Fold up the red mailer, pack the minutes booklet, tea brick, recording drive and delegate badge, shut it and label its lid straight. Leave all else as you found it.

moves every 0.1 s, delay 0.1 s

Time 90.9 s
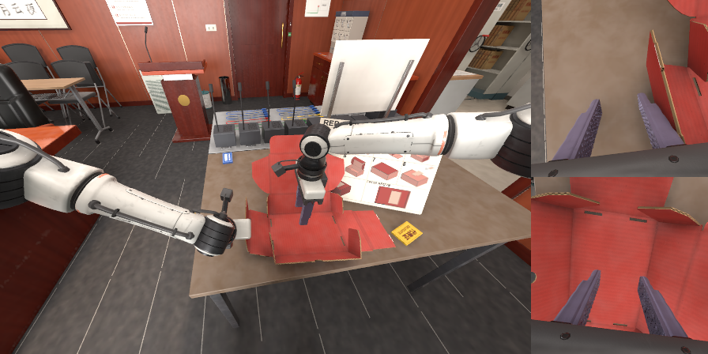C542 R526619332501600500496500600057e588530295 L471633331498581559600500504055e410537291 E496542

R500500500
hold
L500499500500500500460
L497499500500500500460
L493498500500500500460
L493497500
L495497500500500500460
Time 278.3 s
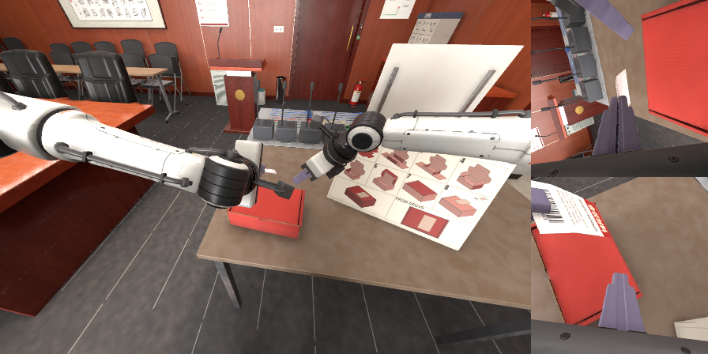C541 R522600352464585539574500567000e602526278 L495583347518557580487582444000e411522297 E503542

L503508500500501500500
L506516499
L509524499500502500500
L511528499500503500500
L508527499
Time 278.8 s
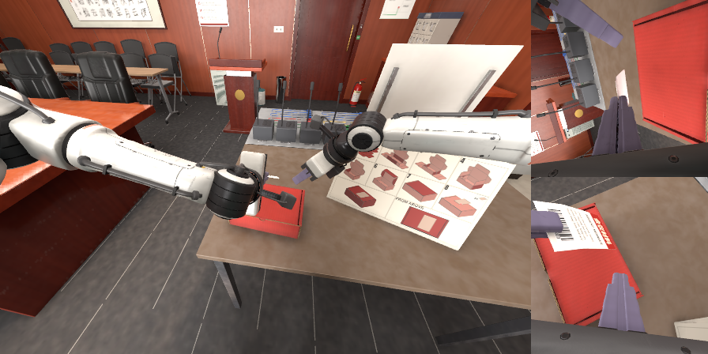C541 R522600352464585539574500567000e602526278 L498591346520557580486582444000e413526298 E503542

L504523499500501500500
L501520498e504510502
L500518496
L499516494
R499500501 L498515492
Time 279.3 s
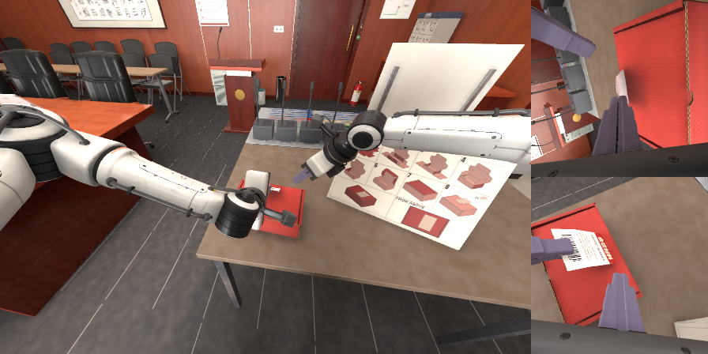C541 R522599352464585539574500567000e602526278 L499602345521557579485582445000e416533300 E503542

R492505503 L497516491
R483511506500501500500 L498516492
R473518511500502500500 L498517492
R466523514500502500500e465508522 L498516493
R464524515500502500500 L498514495
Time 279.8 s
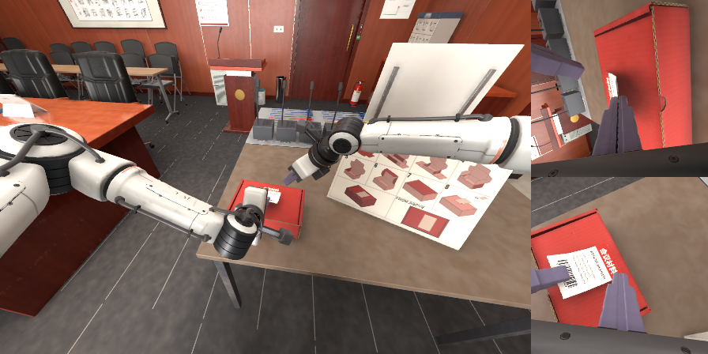C541 R513605356465585540575500566000e596528283 L498611340521557579485582445000e417540301 E503542

R468522513 L499510497
R479520508 L500506498
R490517504501501500500
R497512501
R499508500
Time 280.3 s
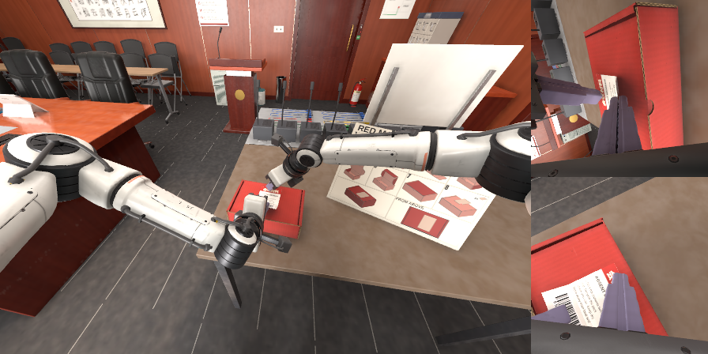C541 R501617361466585541577500564000e581535290 L498615340521557579485582445000e418544301 E503542

R500506500
hold
hold
L500500500500501500520
hold
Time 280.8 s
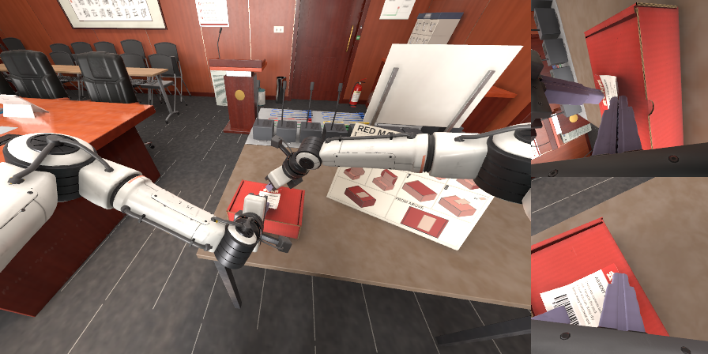C541 R501617361466584541577500564000e581536291 L498615340521557579485582445000e418544301 E503542

hold
hold
L500500500
hold
L500499502
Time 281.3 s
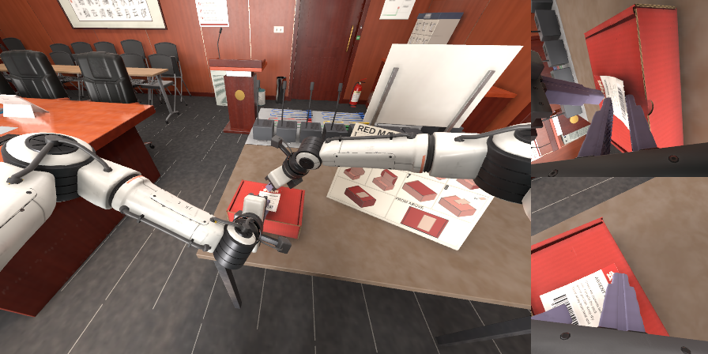C541 R501617361466584541577500564000e581536291 L498615339522557579485582445020e417544301 E503542

L500496505
L501495505
L500498503
L499500499
L498500495
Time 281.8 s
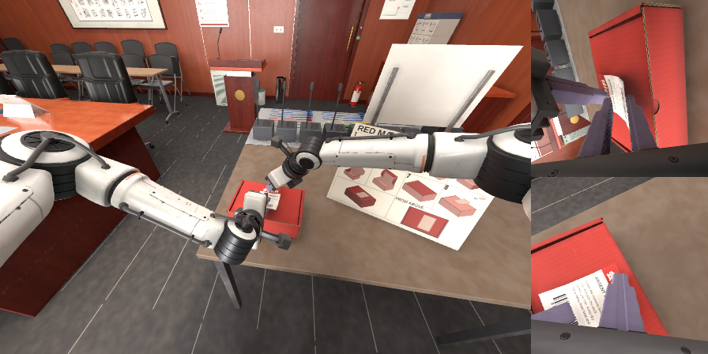C541 R501617361466584541577500564000e581536291 L498614341522557579485582445020e417543301 E503542

L496500488e501498500
L495500483
L492502478
L486507474
L485509475
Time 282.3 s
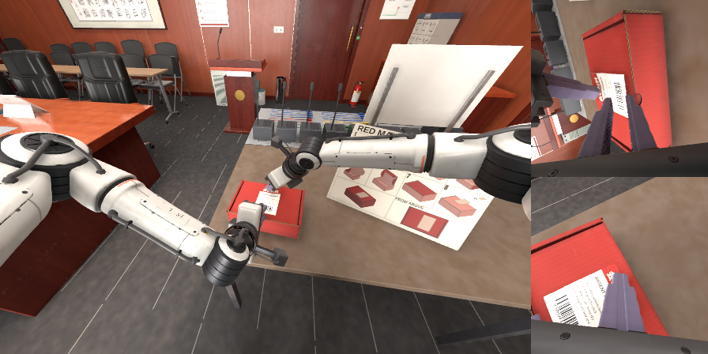C541 R501617361466584541577500564000e581536291 L495614331522557579485582445020e416543301 E503542

L487509480
L491507488e499504499
hold
L500501500
hold
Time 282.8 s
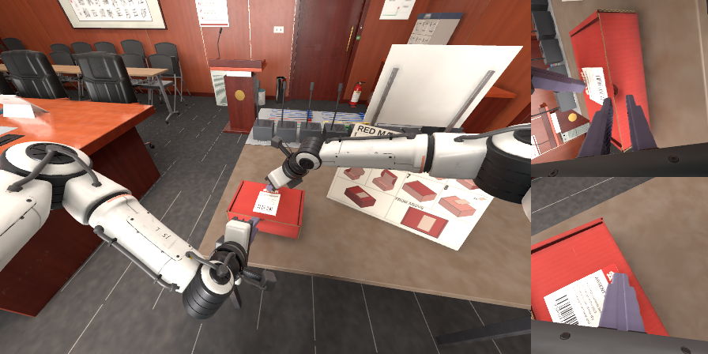C541 R501617361466584541577500564000e581536291 L490617323522557579485582445020e414547300 E503542

hold
hold
hold
L499501501
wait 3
L497511502
L493521504
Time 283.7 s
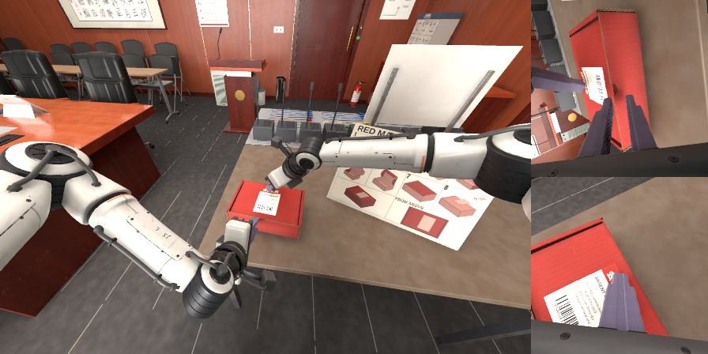C541 R501617361466584541577500564000e581536291 L489618324522557579485582445020e414547300 E503542

L491528507500501500500
L492530509499502500500e485521491
R499505497 L495522508e487518492
R498505494 L499510507
R497505489499501500500 L501503504
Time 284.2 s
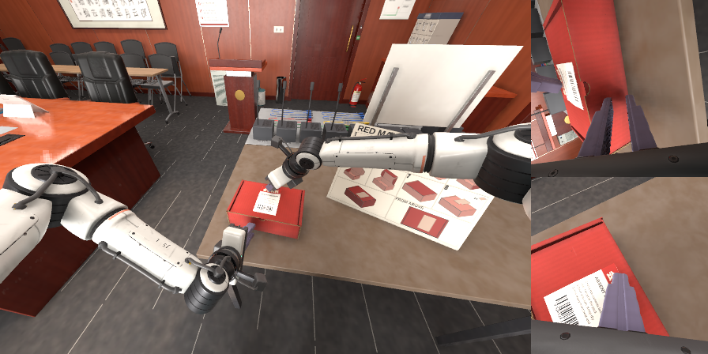C541 R501617361466584542577499564000e581536291 L486630327523557579484582445020e409555296 E503542

R497505486e500497500
R497505487498501500500e499495500
R497505489
hold
hold
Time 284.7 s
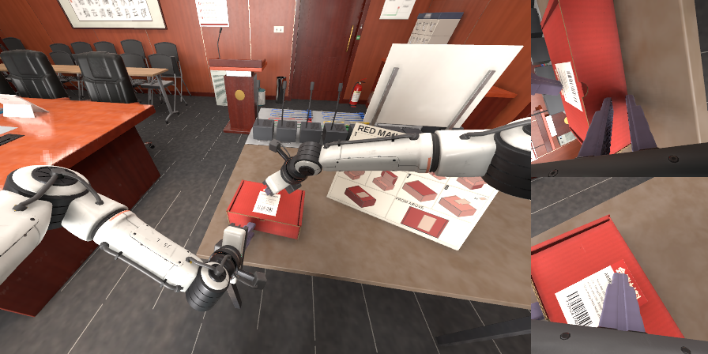C541 R500617356467584543578499562000e581533290 L486631328523557579484582445020e409555296 E503542

hold
R499505494
R498505491
R497505487
R496505484
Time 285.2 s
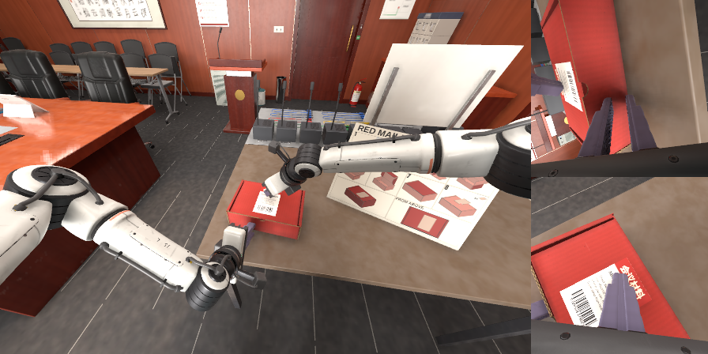C541 R499617355467584543578499562000e582533290 L486631328523558579484582445020e409555296 E503542

R496505483
R495506482
R496506483
R495506482
R495506482
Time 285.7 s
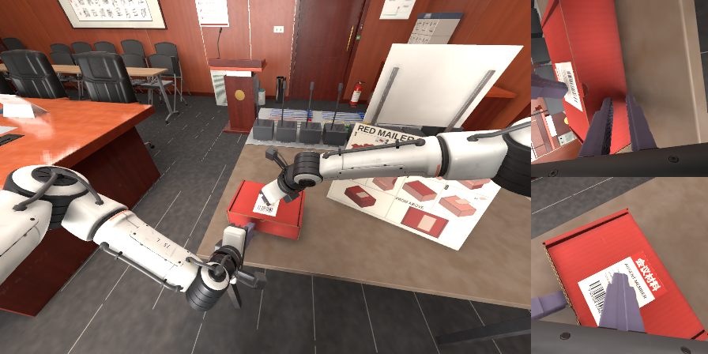C541 R497617348467584543578499562000e583532290 L486631328523557579484582445020e409555296 E503542

R495506482
R495506482
R496506482e497500501
R496506483e497500501
R497506486e497502501
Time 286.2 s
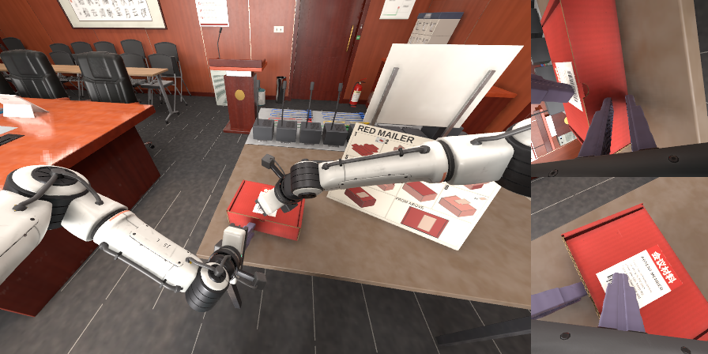C541 R495618340467584544578498562000e583532290 L486631328523557579484582445020e409556296 E503542

R498506491e500500500
Re500500500
hold
hold
R500495496
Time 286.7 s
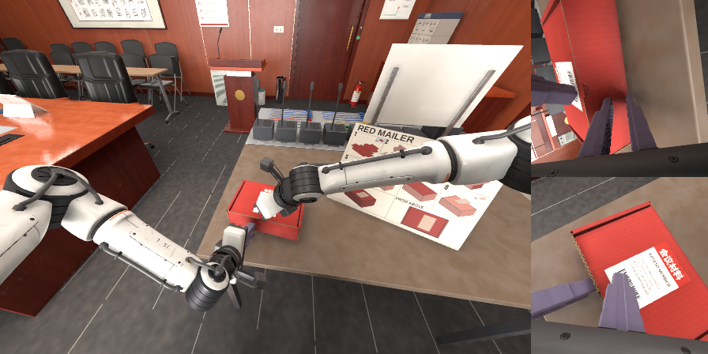C541 R494618338467584543578499562000e583531290 L486631328523557579484582445020e409555296 E503542

R500484497
R500475500
R500476499
R500486500
R500496501
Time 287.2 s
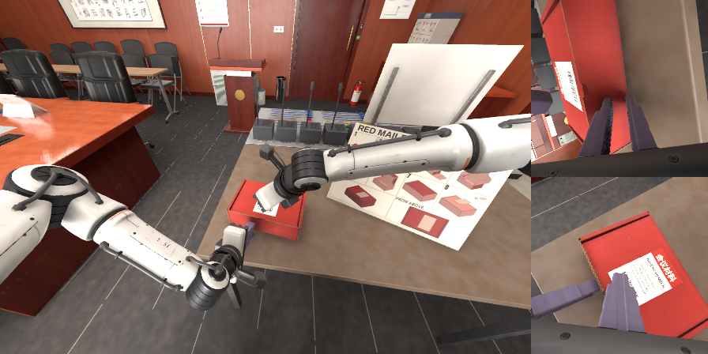C541 R494608337467585542578500563000e584526288 L486631328523557579484582445020e409555296 E503542

hold
R500500500
R501500501
R506502508500501500500
R512504517
R519507526500501500500
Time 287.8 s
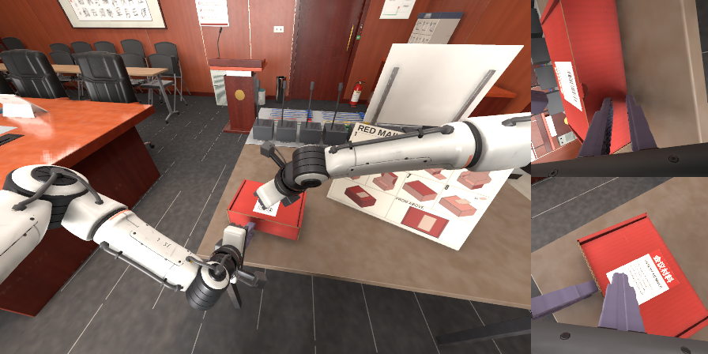C541 R495608338467585542578500562000e585526288 L486631328523558579484582445020e409555296 E503542

R524509534500502500500e507505498
R525510535500502500500
R523510533500502500500
R517512523
R509513512
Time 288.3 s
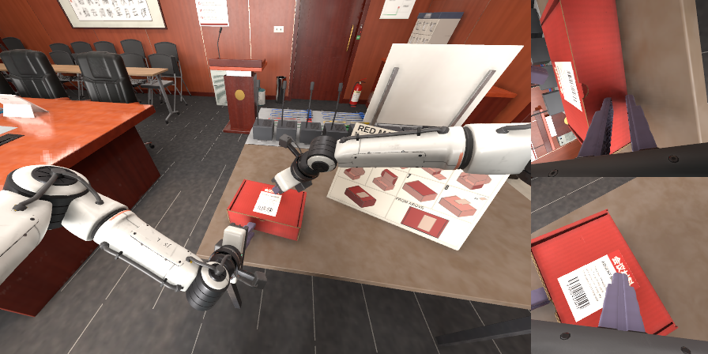C541 R508613355468585542580500560000e588531287 L486631328523558579484582445020e409555296 E503542

R504511505
R501508501
R500504500
hold
hold
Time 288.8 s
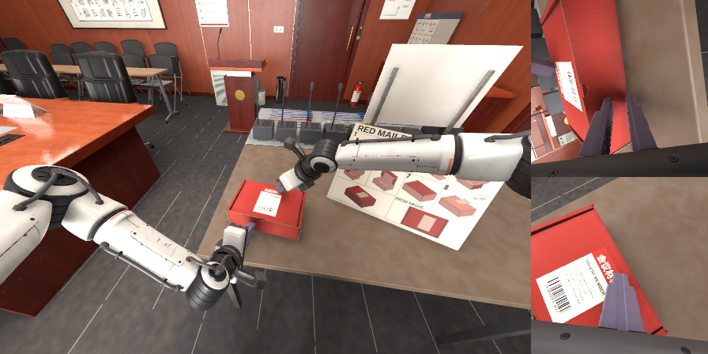C541 R510617358468585543580500560000e588534288 L486631328523557579484582445020e409555297 E503542

R501497499500501500540 L497498498500500499530
R502489497500501500540 L492495495499500499500
R507478489500500500540e512483493 L483489496495499497500e470493488
R514472478500500500540 L473483500492497495500e455486479
R520474468 L465478506490496493500e448473472
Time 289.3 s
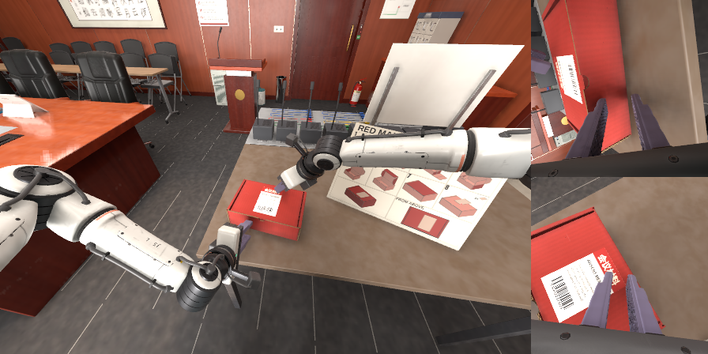C541 R512612356469585543581500559032e591530286 L482629326524560577486580442048e402554294 E503542

R525477461 L462477510488496492500e447465465
R528479458 L461476512487496491500e452464460
R528479458 L460476512487495492500
R528481459 L462477511488495493500
R525482461 L466479511489495493500e475489462
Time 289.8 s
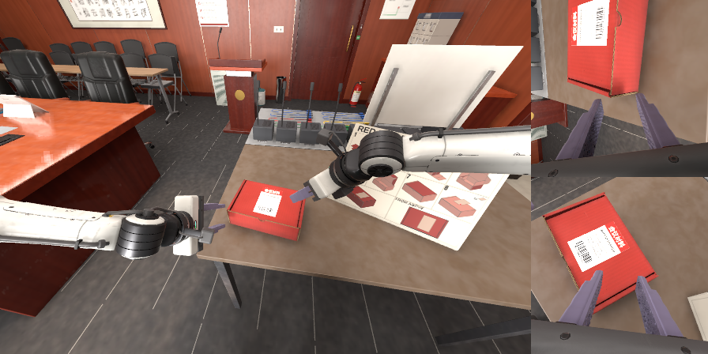C541 R525599335468584544581500559050e610522270 L461616332527572564503566425050e375537274 E503542

R519486470 L474484508491496495500
R512491481 L484490505494497497500
R506496491 L493496503
hold
L499501500500500500500
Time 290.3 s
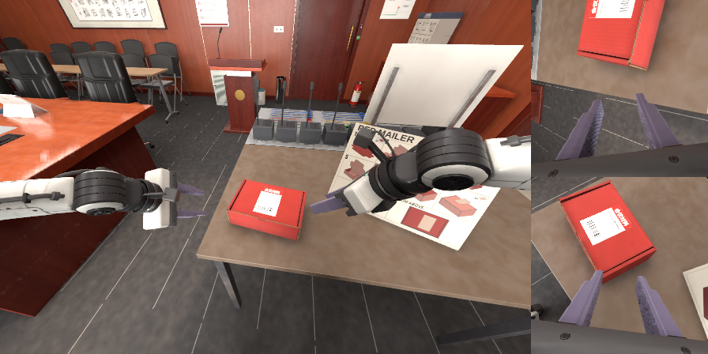C541 R534592321468584544581500559050e620521257 L449608336530578555513554417050e367532262 E503542

hold
hold
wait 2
L501500499
hold
hold
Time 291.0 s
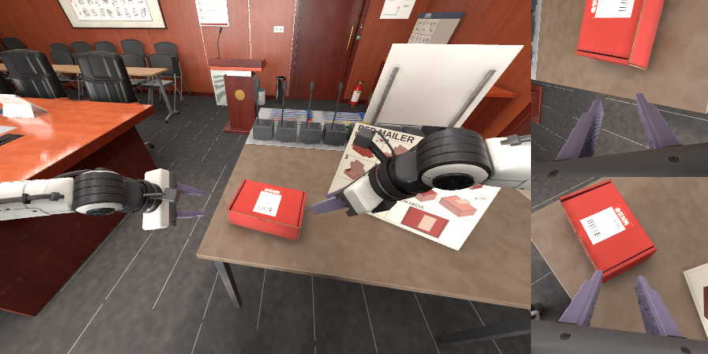C541 R534592321469585543581500559050e620521257 L449608336530578555513554417050e367533262 E503542

hold
hold
hold
hold
hold
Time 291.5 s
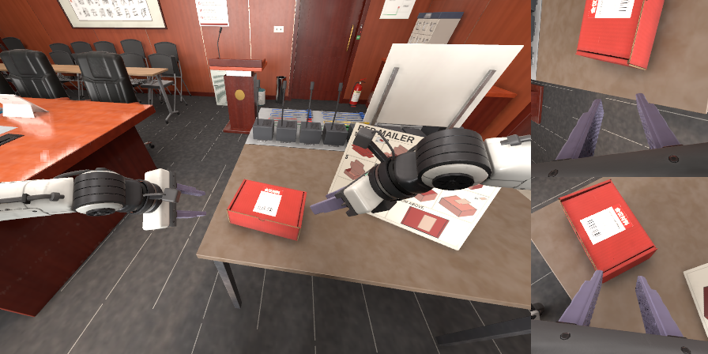C541 R534592321469585543581500559050e620521257 L449608336530578555513554417050e367533262 E503542

hold
hold
hold
hold
hold
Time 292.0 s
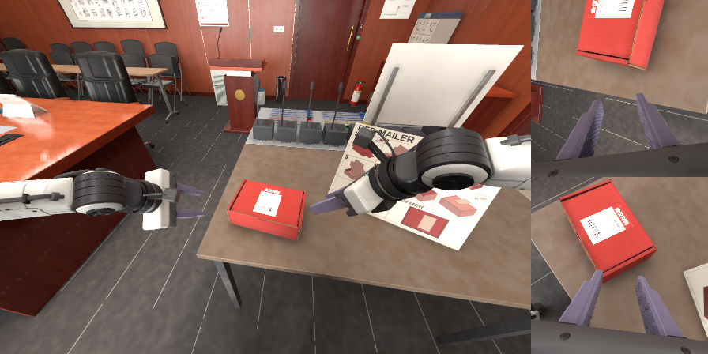C541 R534592321469585543581500559050e620521257 L449608336530578555513554417050e367533262 E503542

hold
hold
hold
hold
hold
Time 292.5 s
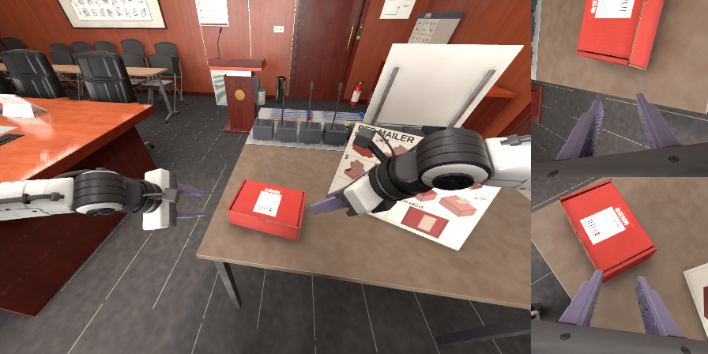C541 R534592321469585543581500559050e620521257 L449608336530578555513554417050e367533262 E503542

done
